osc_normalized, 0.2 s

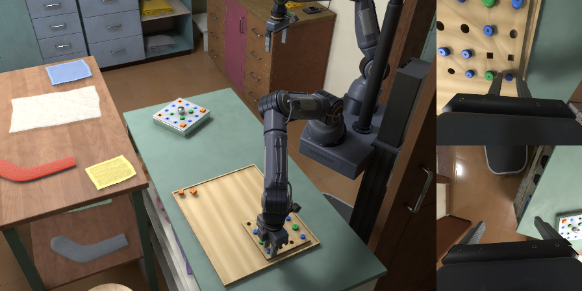R 445 -1 309, 0 0 -100, 0 100 0, 110. L -92 727 39, 0 0 -100, -93 35 0, 30. Base. Camera -536 1451 1157, 52 -57 -64, -74 -67 -1

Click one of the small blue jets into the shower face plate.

[0.000, 0.000, 0.000, 0.000, 0.000, 0.000, -1.00, -0.001, 0.003, -0.022, 0.000, 0.000, 0.000, 0.46, 0.000, 0.000, 0.000]
